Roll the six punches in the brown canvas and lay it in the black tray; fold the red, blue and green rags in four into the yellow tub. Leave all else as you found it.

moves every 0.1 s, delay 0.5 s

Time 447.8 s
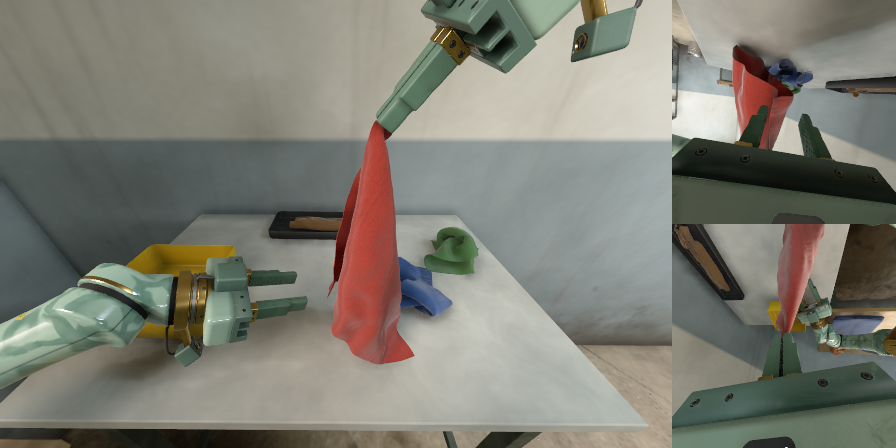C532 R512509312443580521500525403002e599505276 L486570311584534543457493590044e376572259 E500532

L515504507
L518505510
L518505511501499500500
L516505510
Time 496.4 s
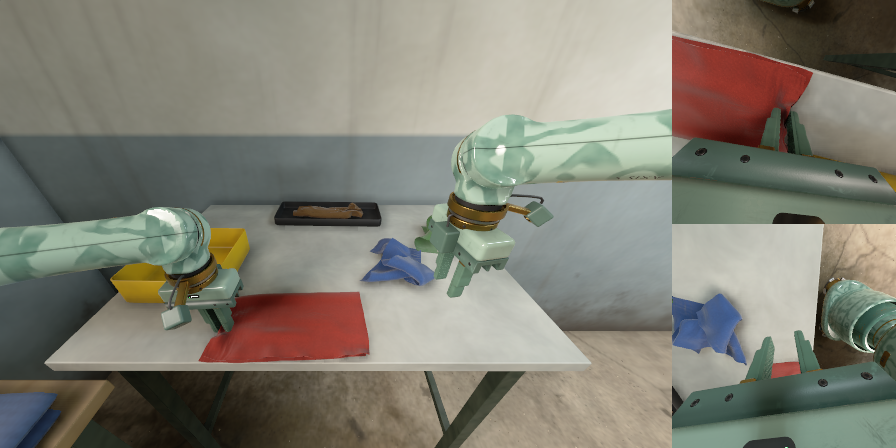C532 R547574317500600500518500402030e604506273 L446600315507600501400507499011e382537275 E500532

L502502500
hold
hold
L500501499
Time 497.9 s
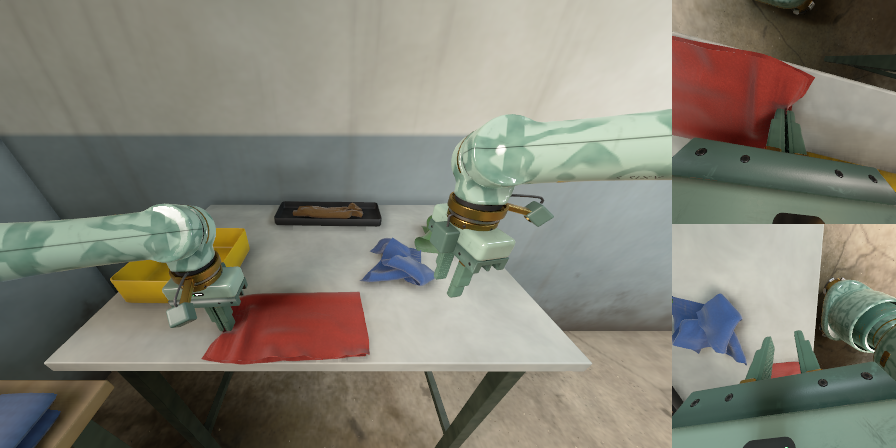C532 R547574317500600500518500402030e604506273 L448599315506600500400506499002e384536276 E500532

hold
hold
L500499500
L500499500
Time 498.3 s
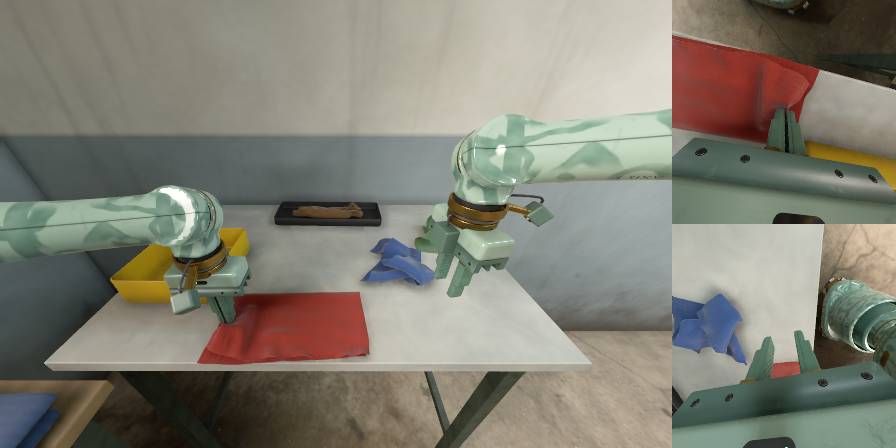C532 R547574317500600500518500402030e604506273 L450593315501600500400501500002e387531278 E500532

hold
hold
L498502499
L497504499500500499500
L495507499500500497500
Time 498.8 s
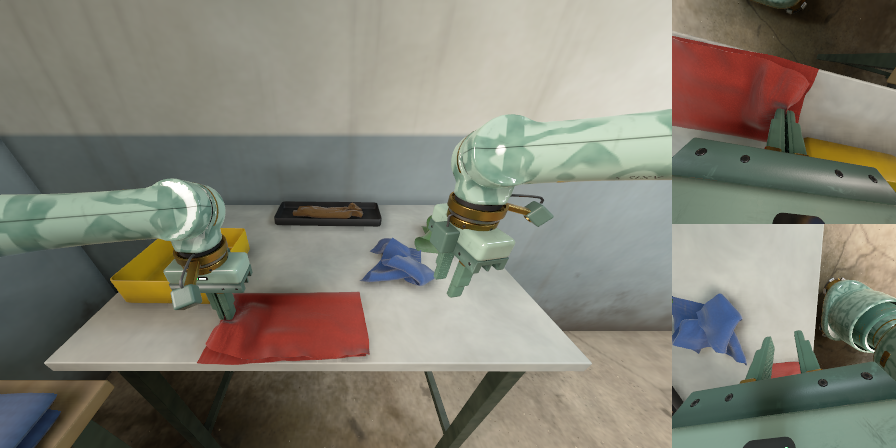C532 R547574317500600500518500402030e604506273 L450591315500600500400500500002e388529278 E500532

L493509499500500496500
L492510499500499495500
L492511499500499495500
L494508499501500497500
L496505499501500498500
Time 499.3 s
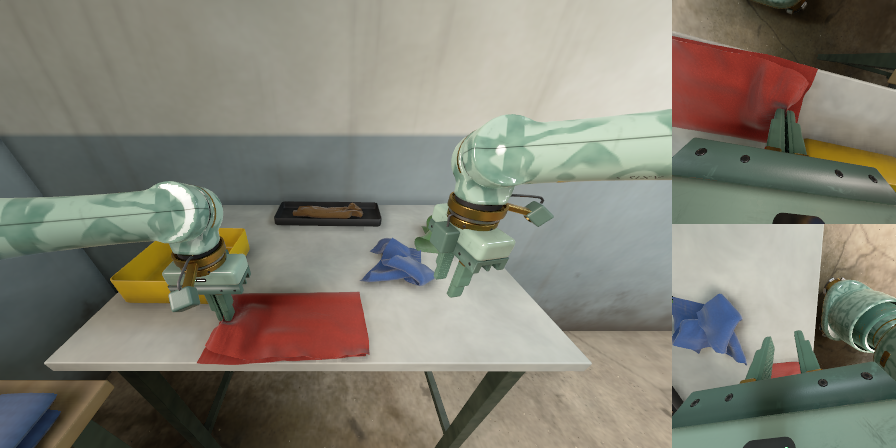C532 R547574317500600500518500402030e604506273 L449592315502600500400502500002e387530278 E500532

L498502500500500499500
L499500500
hold
hold
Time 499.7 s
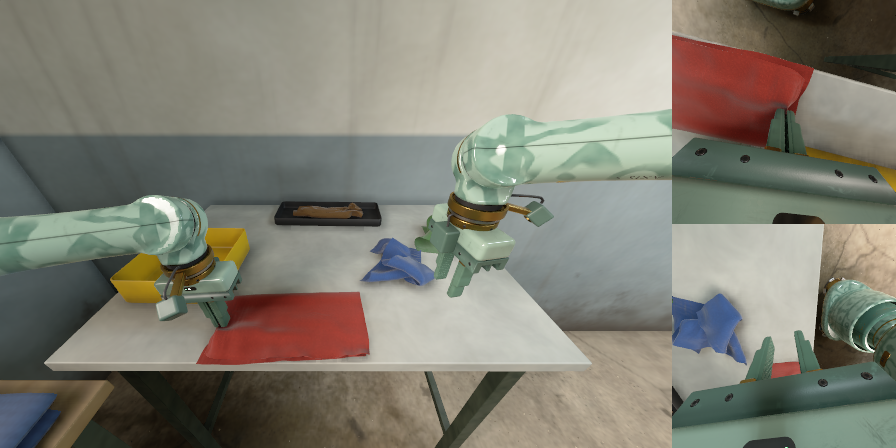C532 R547574317500600500518500402030e604506273 L446597315509600500400509499002e382535274 E500532

hold
L500500499500500499510
L499499499500500499506
L498499499500500500510
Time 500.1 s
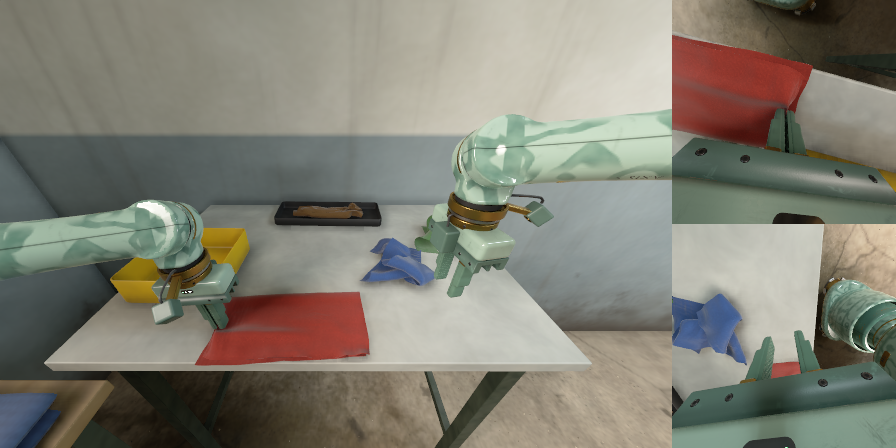C532 R547574317500600500518500402030e604506273 L445598315510600500400510499002e381536273 E500532

hold
L499499499500501500507
L498499499
L499499499500500500506
L500498500
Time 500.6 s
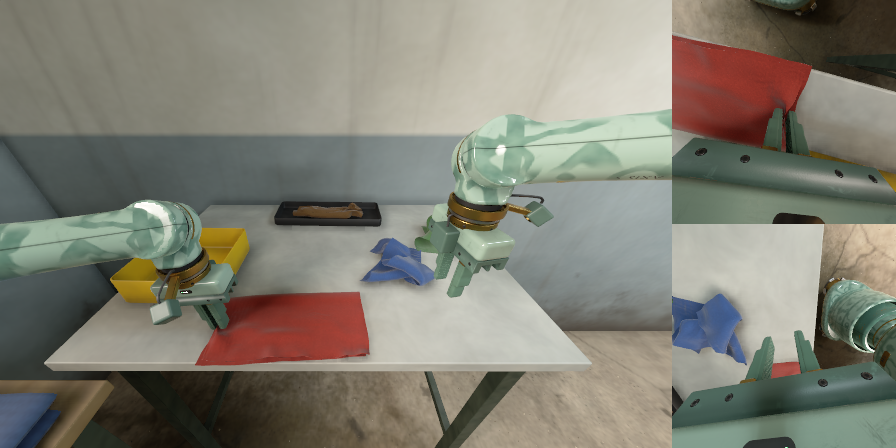C532 R547574317500600500518500402030e604506273 L445598315511599500401511500006e381536272 E500532

L500498500500500500506
L500498500
L500497499500500501506
L501497499
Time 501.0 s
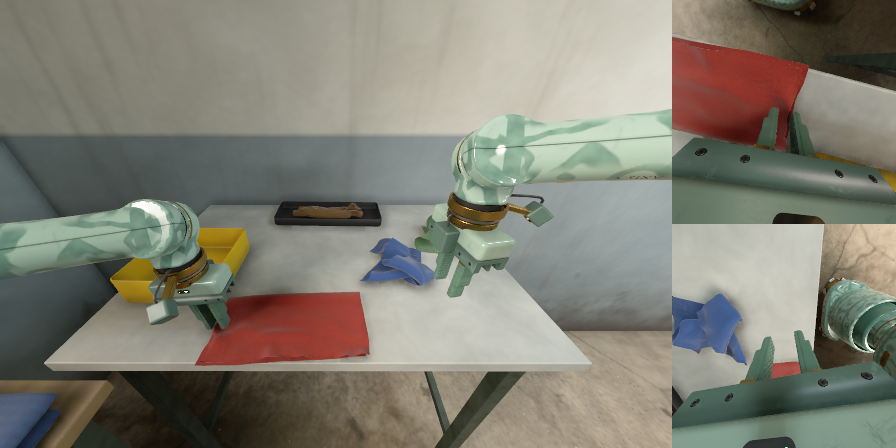C532 R547574317500600500518500402030e604506273 L444598315510599500401510500023e380536272 E500532

L501498500500500501505
L501498500
L501498500500500500506
L502498499
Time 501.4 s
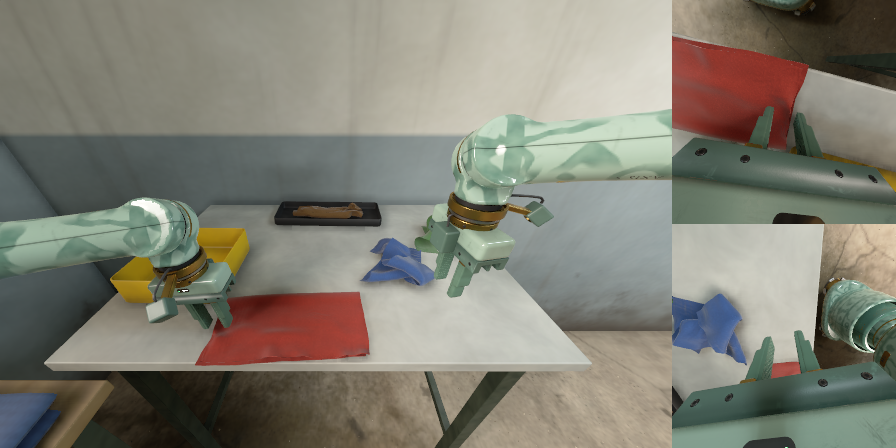C532 R547574317500600500518500402030e604506273 L444597315510599500401510500035e380536272 E500532

L503498499500500501506
L503498499
L503499500500500501506
L504499500
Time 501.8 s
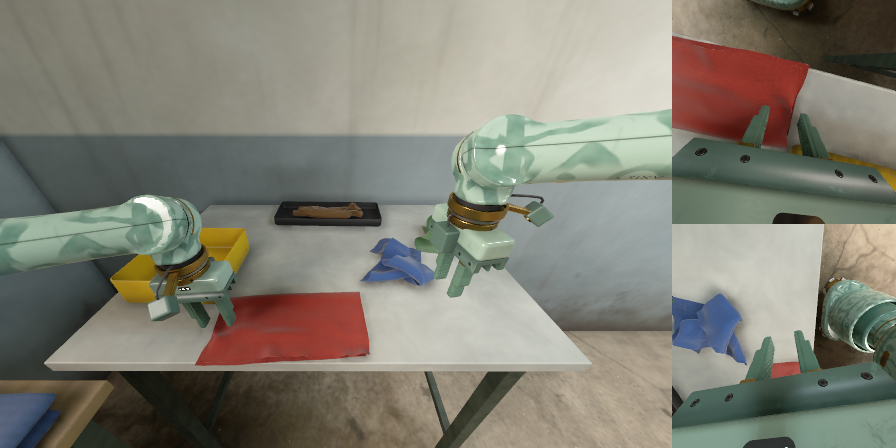C532 R547574317500600500518500402030e604506273 L445596315509600500400509500046e381535273 E500532

L504499499500500501506
L503498499
L503498499500500501505
L503499500
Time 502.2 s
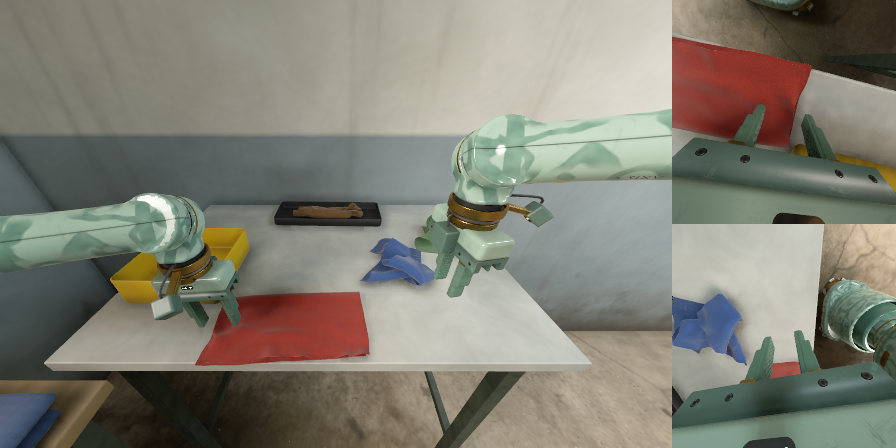C532 R547574317500600500518500402030e604506273 L446596315508600500400508500058e382534273 E500532

L504499500500500500505
L503499499500500500500
L503499499
L502499499500500501500
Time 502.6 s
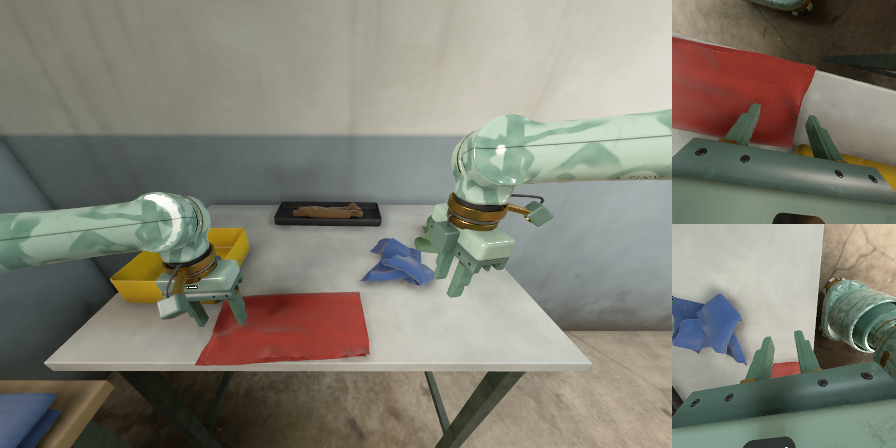C532 R547574317500600500518500402030e604506273 L447595315507600500400507500069e383534275 E500532

hold
hold
hold
L499504500501500500493
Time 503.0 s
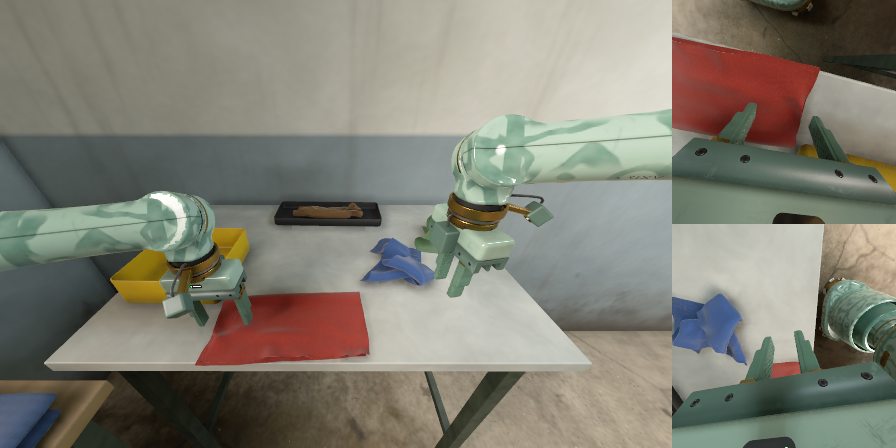C532 R547574317500600500518500402030e604506273 L448595315506600500400506500074e384533276 E500532

L498509500501500500485
L497511500500500501500
L497510500
L498506499
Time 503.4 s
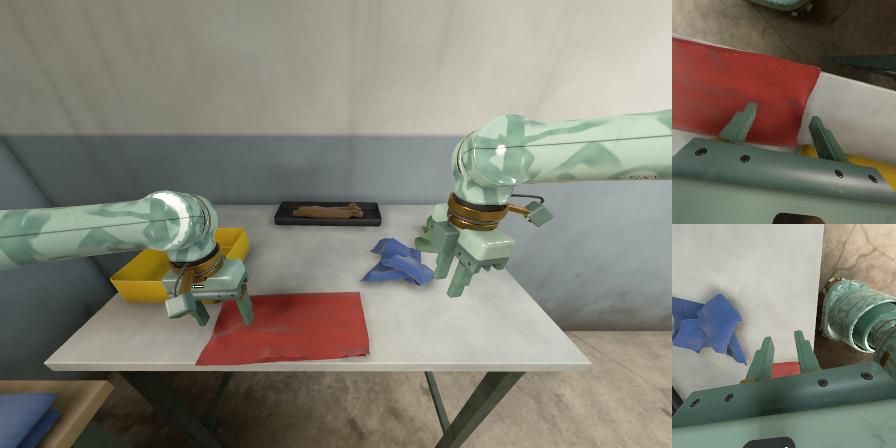C532 R547574317500600500518500402030e604506273 L449595315505600500400505500074e385533276 E500532

L499502499
hold
hold
hold
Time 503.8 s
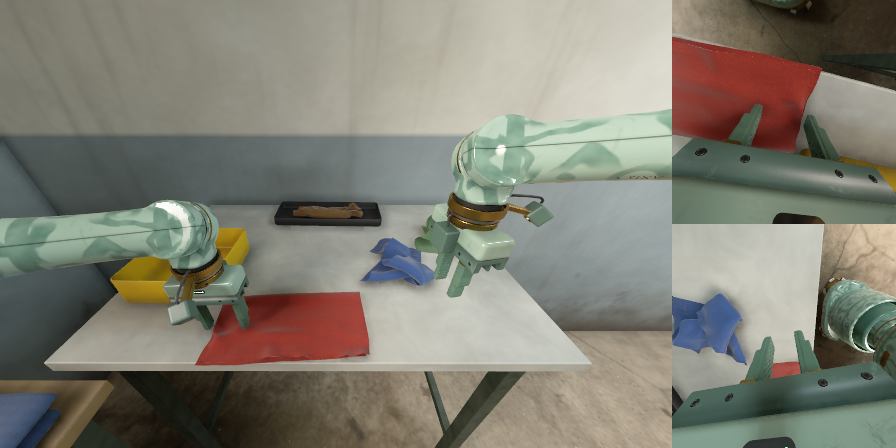C532 R547574317500600500518500402030e604506273 L448599315505600500400505500059e385535276 E500532

L500501499
L500502499
L500503500
L501503500
L500503500
L501503500500500500496
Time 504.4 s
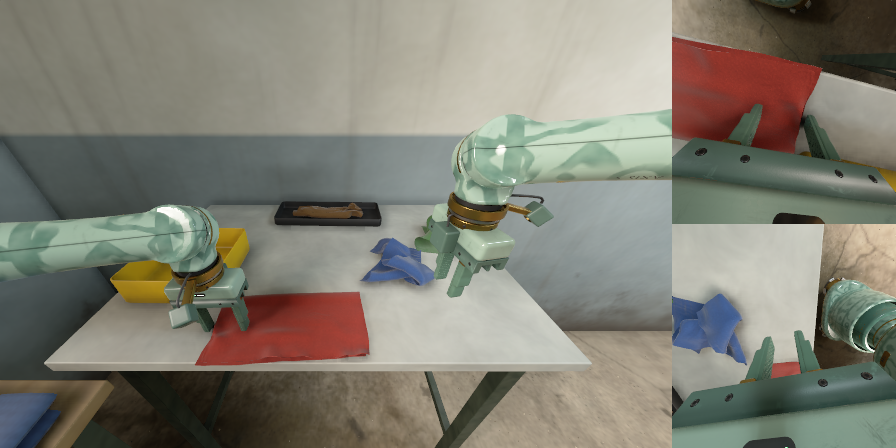C532 R547574317500600500518500402030e604506273 L448600315505600500400505500059e384535276 E500532

L502503500500500499500
L504502500500500498494
hold
L505502500500500499495
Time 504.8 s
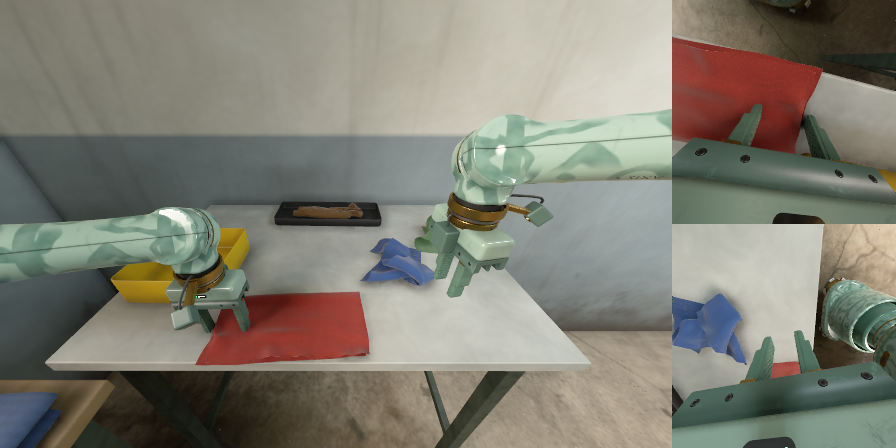C532 R547574317500600500518500402030e604506274 L448601315504600500400504500060e384536277 E500532

L505502500
L504502500500500498496
L504501500
L504502500500501498495
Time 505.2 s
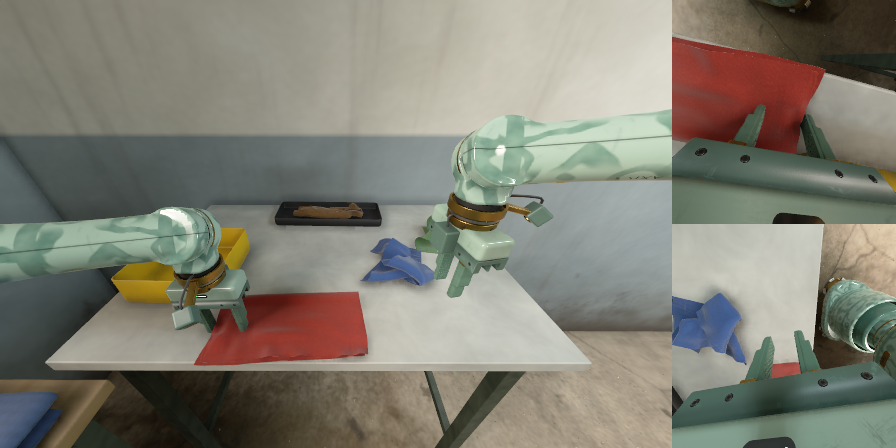C532 R547574317500600500518500402030e604507274 L448601315504600500400504500051e385536277 E500532

L505502499
L505502500500500498496
L505502500500500498500
L505502500500500498495
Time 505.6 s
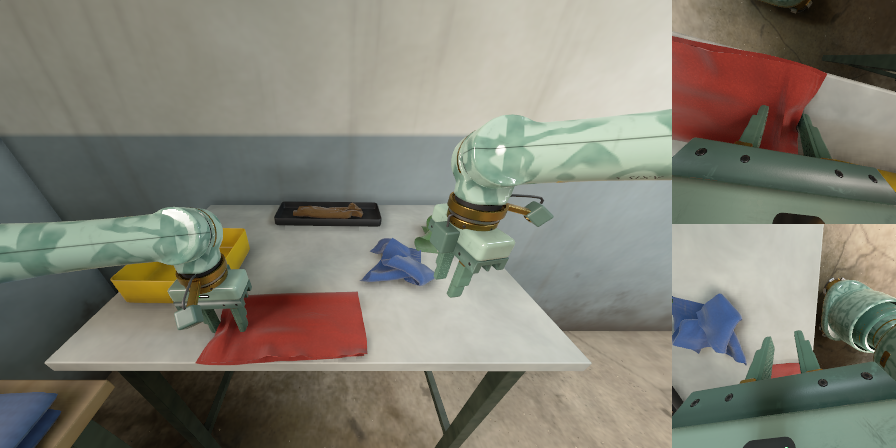C532 R547574317500600500518500402030e604506273 L449601315505600500400505499043e385536278 E500532

L505501500
L504501500500501498500
hold
hold
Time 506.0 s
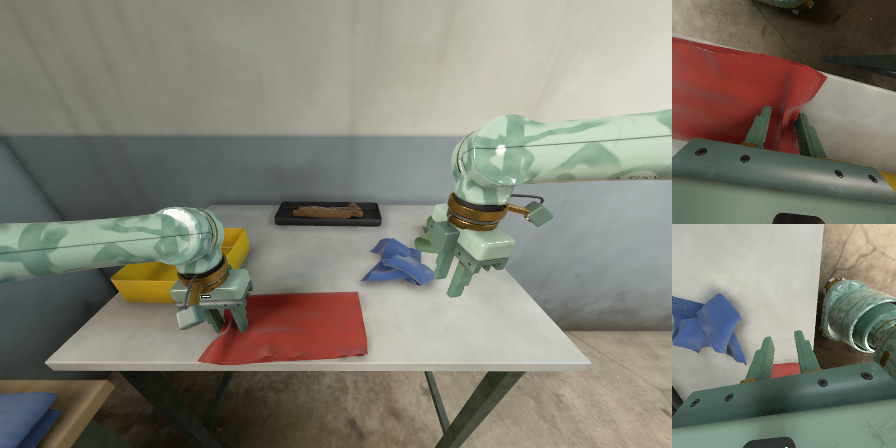C532 R547574317500600500518500402030e604506274 L450601315506600500400506499036e386536278 E500532

hold
hold
L502502500500500499495
L503501500
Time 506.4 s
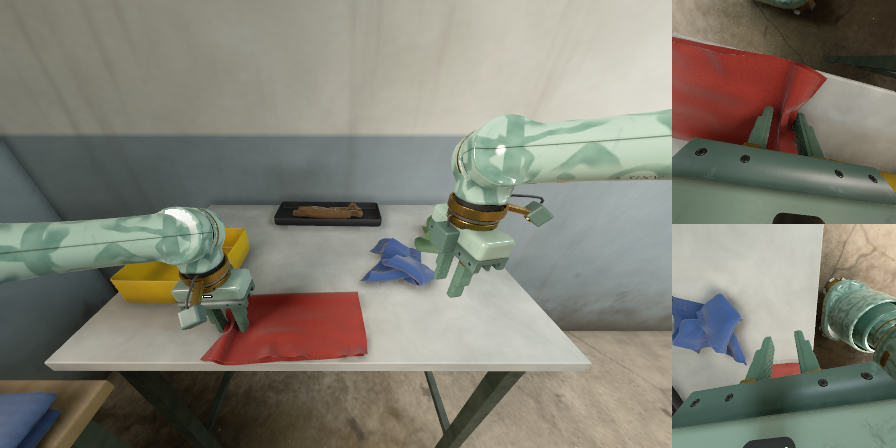C532 R547574317500600500518500402030e604506273 L451601315507600500400507500031e386536278 E500532

L503501500500500498496
L504501500
L504501500501500497495
L505502500
L504501500500500497495
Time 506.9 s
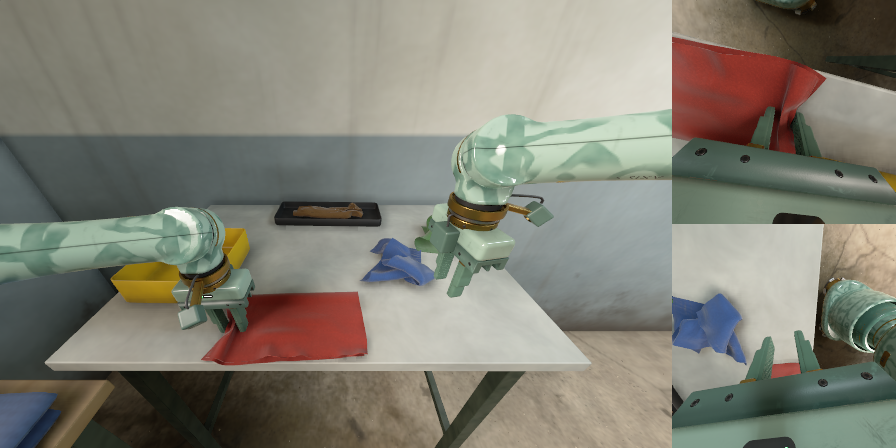C532 R547574317500600500518500402030e604506273 L451601315507600500400507500027e386536278 E500532

L504501500
L504501500500500497496
L504502500500501496500
L503502499500501496495
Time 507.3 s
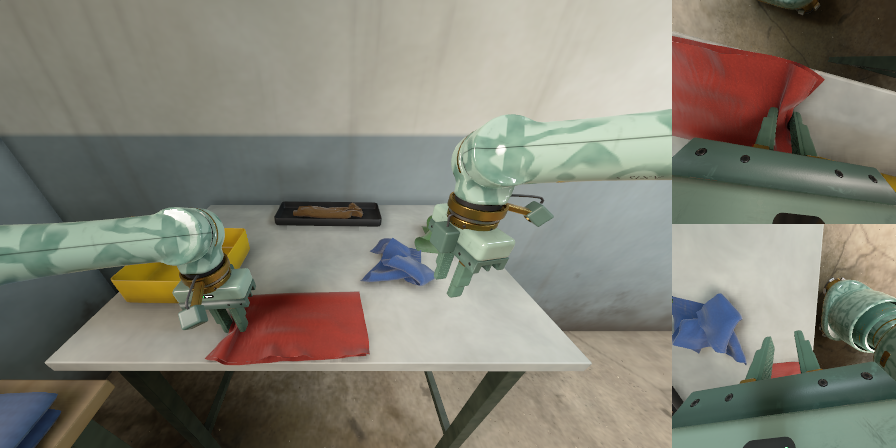C532 R547574317500600500518500402030e604506273 L452601315509600501400509499019e385537278 E500532

L503501499500500495500
L503501500500500495500
L502502500500500496500
L502502499500500497495
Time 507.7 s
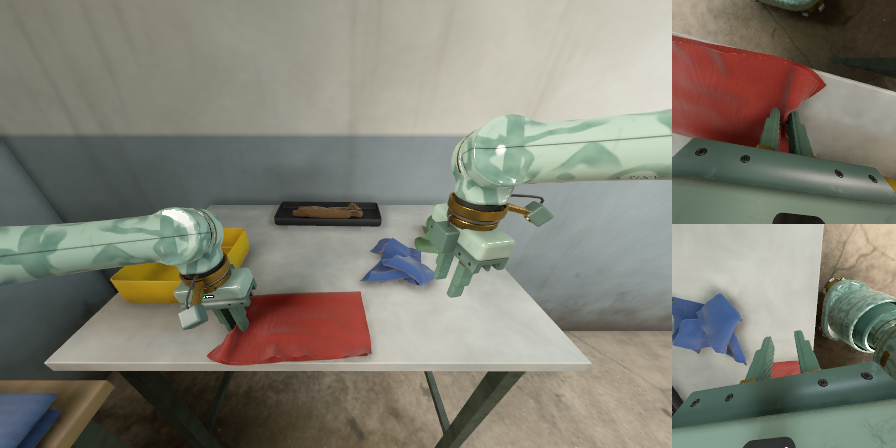C532 R547574317500600500518500402030e604506273 L453600315513599500401513500013e385537277 E500532

L502502499500500499495
L502503499
L501502499
hold
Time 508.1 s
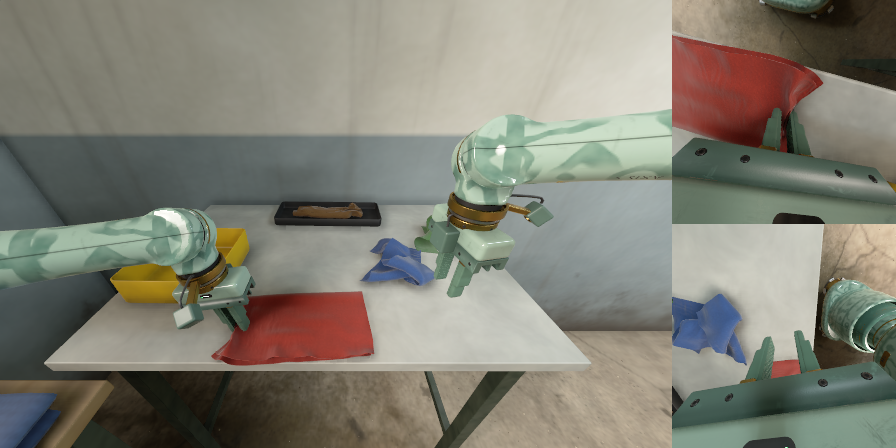C532 R547574317500600500518500402030e604506273 L454600315519598500402519500009e383539276 E500532

L500501500500500500490
hold
hold
hold
